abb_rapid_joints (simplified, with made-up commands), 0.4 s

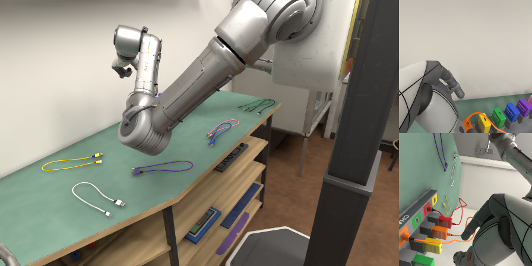R joints 19 38 -34 120 61 -37 -85, 608 -76 1002, 80 35 -48, -35 93 10, 11, tips 15 31 135, 17 70 136, 7 47 80, -11 44 71. L joints 33 33 -27 116 33 -76 73, 674 124 1097, 9 -57 -82, -99 -17 1, 36, tips 14 -15 126, 16 -87 128, 7 -47 81, -11 -43 71. Torso joints 847. Base. Camera -137 770 1373, 54 -69 -48, -80 -60 -4
T_ROB_R: MoveAbsJ [18.5,38.2,-34.4,119.6,61.2,-37.2,-84.6], v10, fine, tool0;
T_ROB_R: g_MoveTo 10.8;
T_ROB_R: Set_thumb [15.3,31.3,134.5];
T_ROB_R: Set_index [16.5,70.0,135.7];
T_ROB_R: Set_middle [6.6,46.6,80.2];
T_ROB_R: Set_ring [-10.6,43.7,71.2];
T_ROB_L: MoveAbsJ [33.1,32.8,-26.7,116.4,32.7,-76.5,72.7], v10, fine, tool0;
T_ROB_L: g_MoveTo 36.1;
T_ROB_L: Set_thumb [13.5,-14.9,125.6];
T_ROB_L: Set_index [15.7,-87.1,127.9];
T_ROB_L: Set_middle [6.5,-47.2,80.7];
T_ROB_L: Set_ring [-10.9,-43.5,71.1];
Set_torso [847.2];
Set_base [0.0,0.0,0.0];

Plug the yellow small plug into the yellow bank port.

T_ROB_R: MoveAbsJ [20.0,36.4,-34.6,119.3,57.9,-39.6,-81.2], v30, fine, tool0;
T_ROB_R: g_MoveTo 10.3;
T_ROB_R: Set_thumb [15.2,30.6,134.2];
T_ROB_R: Set_index [16.4,70.5,135.5];
T_ROB_R: Set_middle [6.5,46.7,80.4];
T_ROB_R: Set_ring [-10.6,43.7,71.3];
T_ROB_L: MoveAbsJ [33.1,32.8,-26.6,116.4,32.8,-76.5,72.6], v10, fine, tool0;
T_ROB_L: g_MoveTo 36.2;
T_ROB_L: Set_thumb [13.7,-15.6,125.6];
T_ROB_L: Set_index [15.8,-87.0,127.9];
T_ROB_L: Set_middle [6.5,-47.2,80.8];
T_ROB_L: Set_ring [-11.6,-43.5,71.4];
Set_base [0.0,0.1,0.0];
